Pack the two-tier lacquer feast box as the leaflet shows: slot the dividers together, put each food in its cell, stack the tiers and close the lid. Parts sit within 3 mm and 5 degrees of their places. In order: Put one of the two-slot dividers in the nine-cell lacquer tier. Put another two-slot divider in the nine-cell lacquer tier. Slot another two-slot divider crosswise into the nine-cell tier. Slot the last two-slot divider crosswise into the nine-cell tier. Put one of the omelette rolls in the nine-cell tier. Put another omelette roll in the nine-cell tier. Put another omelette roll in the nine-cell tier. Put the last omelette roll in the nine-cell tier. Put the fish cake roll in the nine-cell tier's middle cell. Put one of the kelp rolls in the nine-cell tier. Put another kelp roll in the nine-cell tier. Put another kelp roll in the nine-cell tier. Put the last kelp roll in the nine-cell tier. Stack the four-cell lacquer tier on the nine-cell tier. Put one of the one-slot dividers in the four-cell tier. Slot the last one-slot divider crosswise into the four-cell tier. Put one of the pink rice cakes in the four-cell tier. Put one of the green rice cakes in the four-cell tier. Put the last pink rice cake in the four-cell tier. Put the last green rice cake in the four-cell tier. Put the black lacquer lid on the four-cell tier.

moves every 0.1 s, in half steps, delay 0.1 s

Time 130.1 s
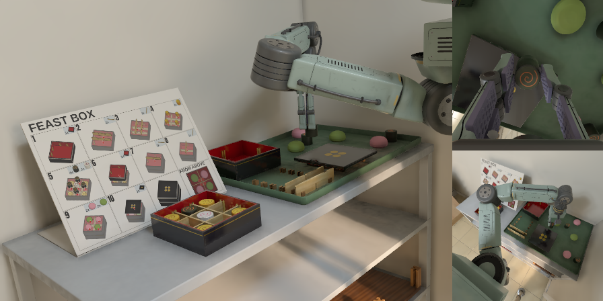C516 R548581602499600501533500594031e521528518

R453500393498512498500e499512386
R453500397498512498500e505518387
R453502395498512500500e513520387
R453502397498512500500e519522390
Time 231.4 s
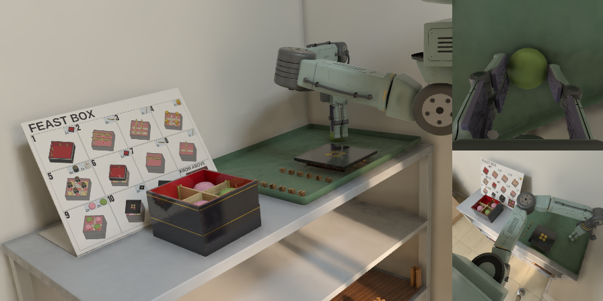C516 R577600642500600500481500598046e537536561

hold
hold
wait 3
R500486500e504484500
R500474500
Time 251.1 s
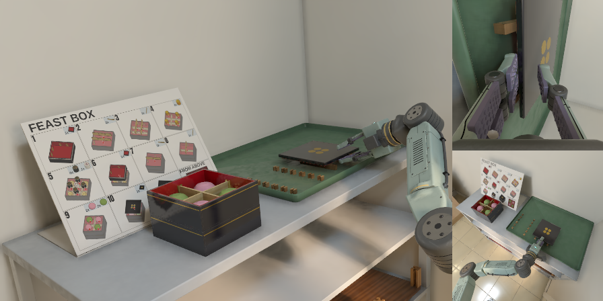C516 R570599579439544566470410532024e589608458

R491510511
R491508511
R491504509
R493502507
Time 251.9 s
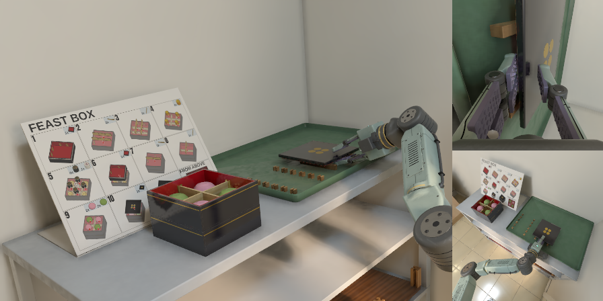C516 R568601583439544566470410532024e589608459

R500500500500500500476
hold
hold
hold
hold
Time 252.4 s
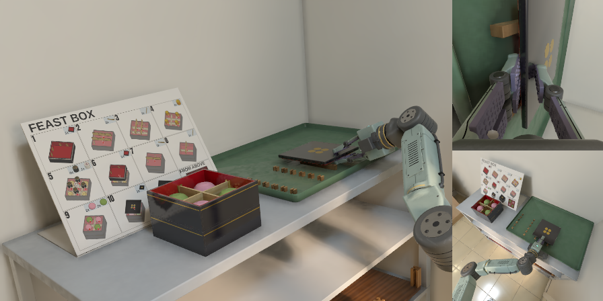C516 R568601583439544566470410532017e589608459

hold
hold
hold
R500500500506500505500
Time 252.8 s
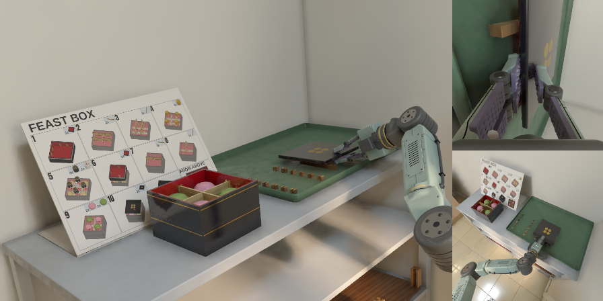C516 R568601583439543566471410531016e589608459

R500496498513500513500
R500492498517500517500
R500488500517500517500e518524480
R500480500519500516500e517520483
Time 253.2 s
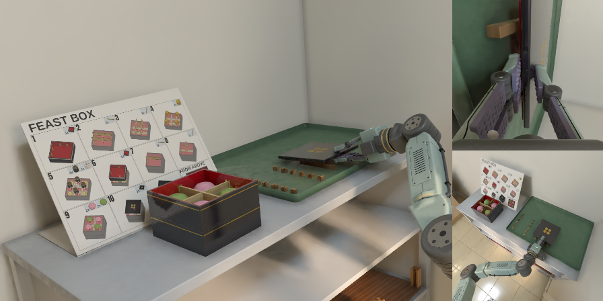C516 R568600582436533569478406524014e593612456

R502472500519500516500e517518487
R502458500517500515500e510512495
R498444494513500513500e500500498
R482436473509500509500e488484481
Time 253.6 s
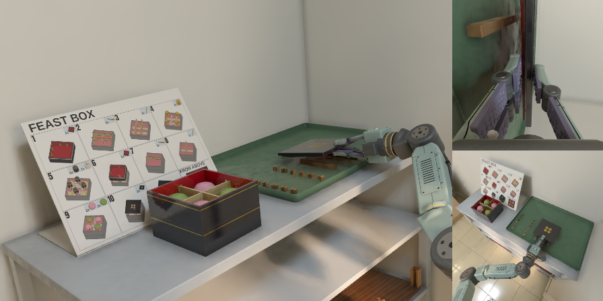C516 R568595582433516573489401512013e595615454

R464434449e484472457
R450448428e490474433
R443464416502498502500e499478418
R436476411e510482407
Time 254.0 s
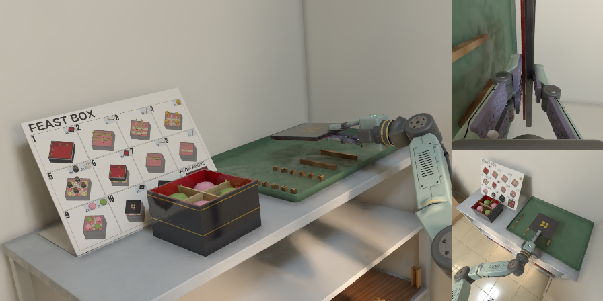C516 R562582573433511573492401508012e593611446

R438484411e517482408
R438488411502498502500e523480410
R436490409e527476410
R436488407e529472413
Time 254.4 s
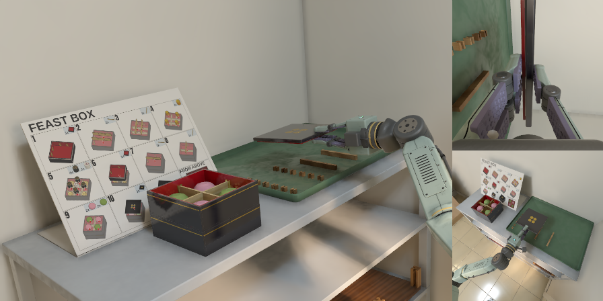C516 R549579555432510573493400507012e596607426

R436490409e529468417
R436490407502498502500e532464421
R438490411e532458427
R438490409e530454431
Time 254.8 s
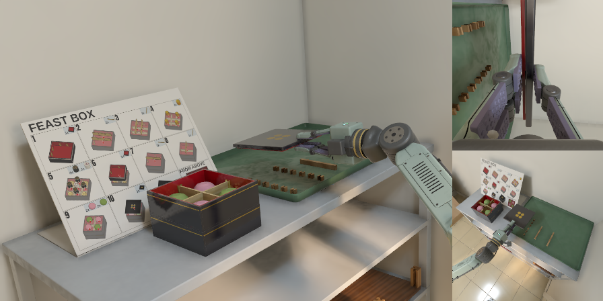C516 R536577535432509572494400506012e602599408

R436490407500498502500e529448437
R436490409e527444442
R436490407502498502500e528438448
R438490411
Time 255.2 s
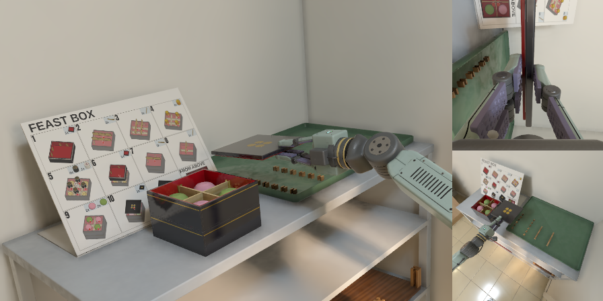C516 R523575516431508572495400506012e608588395

R438490409502498502500
R438492409
R436494407500496502500
R438498411
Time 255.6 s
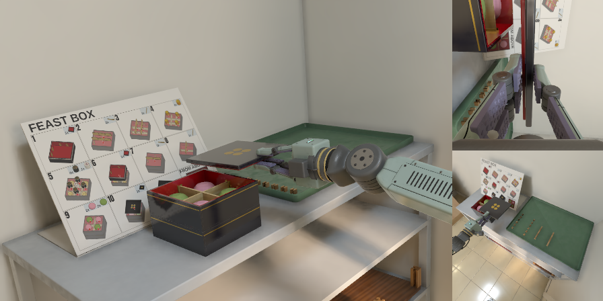C516 R510573497431507572495400505012e613573386

R443502416
R452512428502498500500
R463524445
R480530474
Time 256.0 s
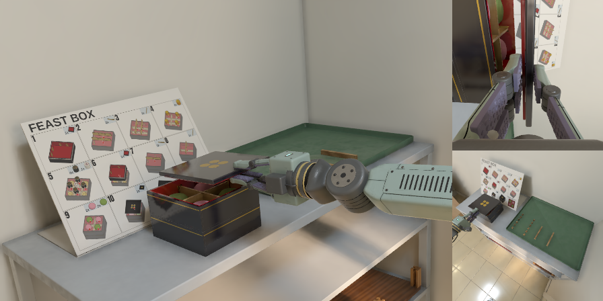C516 R498574480430507571495400505012e614559383

R493528491
R500518500
R500506500500500502500
hold
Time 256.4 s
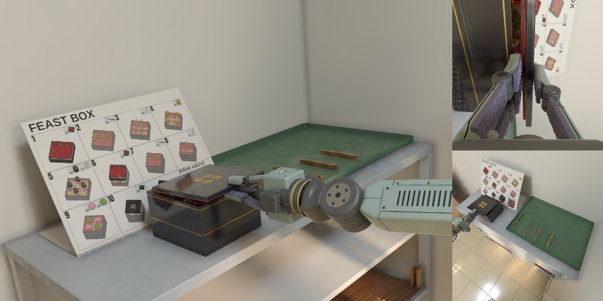C516 R496579476429507571495400504012e613560384

hold
R498504504
R495510508502502502500
R495514508
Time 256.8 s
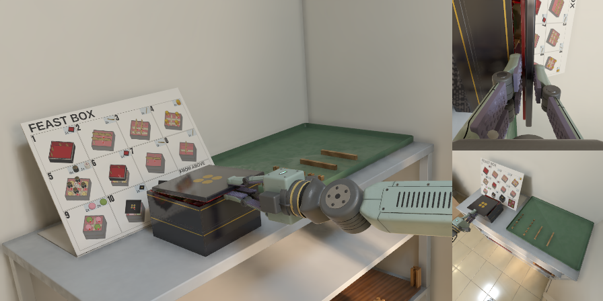C516 R495580476430506571496400505012e613561384

R496512504502502500510
hold
hold
R500502500
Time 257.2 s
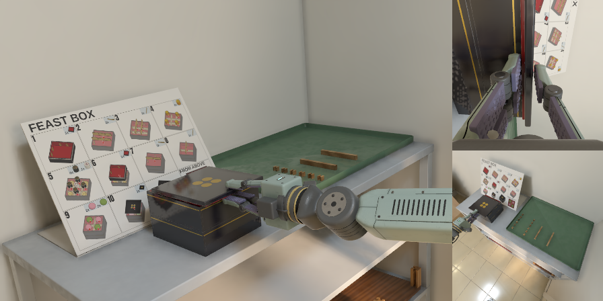C516 R495582478430505572496400503018e612563385

hold
R505502494
R513500489
R517500485
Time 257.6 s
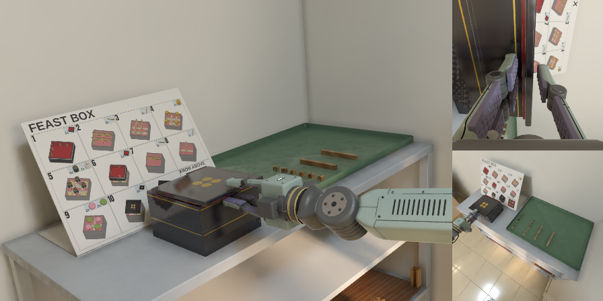C516 R495582477430505572496400504023e612563385

R515496485
R509488487500498500500
R504478496
R497482506
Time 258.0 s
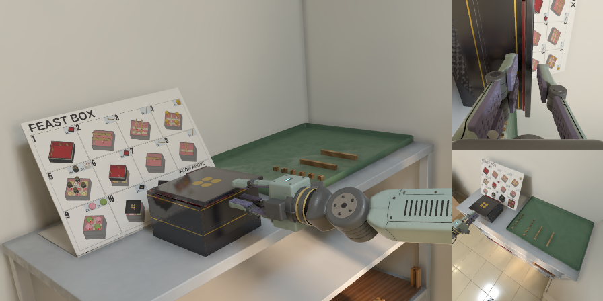C516 R498581474430505571496400503023e616562382

R491492511
R487500513
R487500513
R487500513
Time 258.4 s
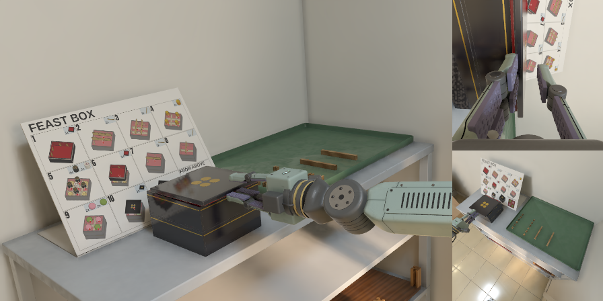C516 R496579476430506571496400504023e614561383

R489500509
R495500506
hold
hold
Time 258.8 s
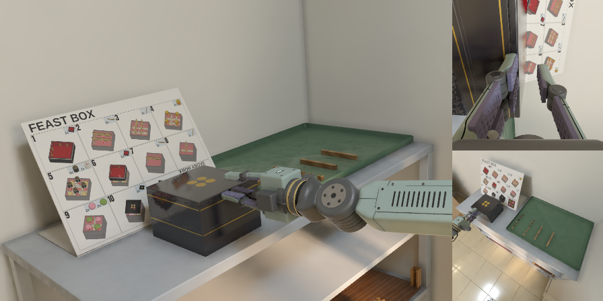C516 R494579478430505571496400504022e612561385

hold
R515498485500498500528
R533494467
R544480452500500500500e552478468
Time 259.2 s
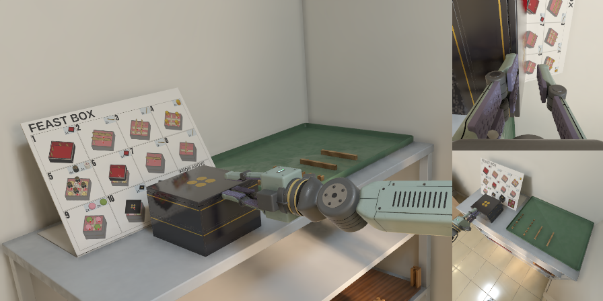C516 R496579477429505571496400503023e613561384

R548468452
R539466461
R530472469
R517484485
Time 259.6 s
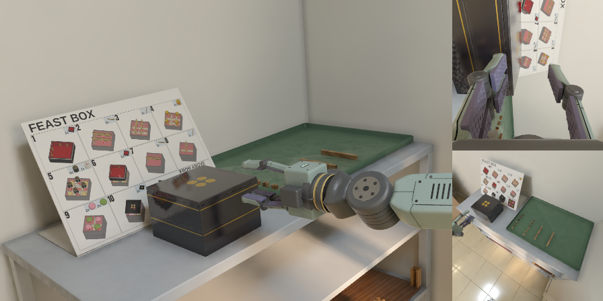C516 R505573468429505570496400504051e624556377

hold
R500500500
hold
hold
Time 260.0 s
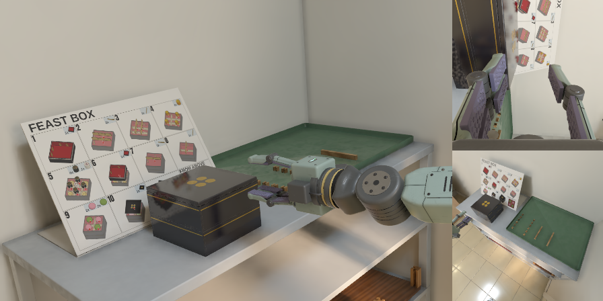C516 R507571466429505571496400504050e626553376

hold
hold
hold
hold
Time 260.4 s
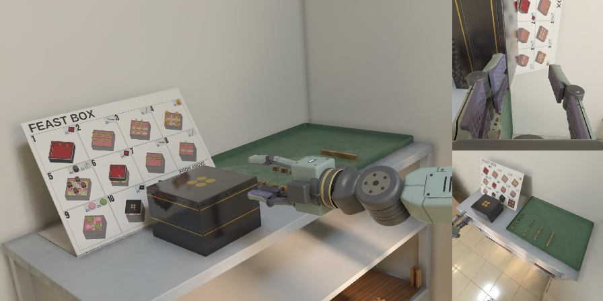C516 R507571466429505571496400504050e626553376

hold
hold
hold
hold
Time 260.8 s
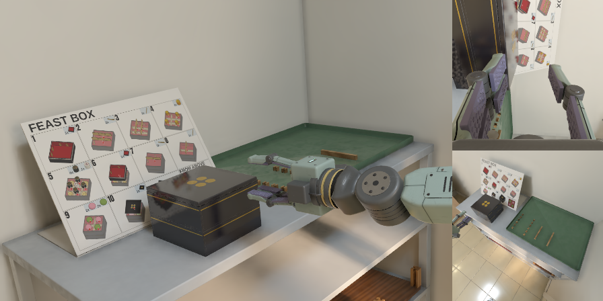C516 R507571465429505571496400504050e626553376

done
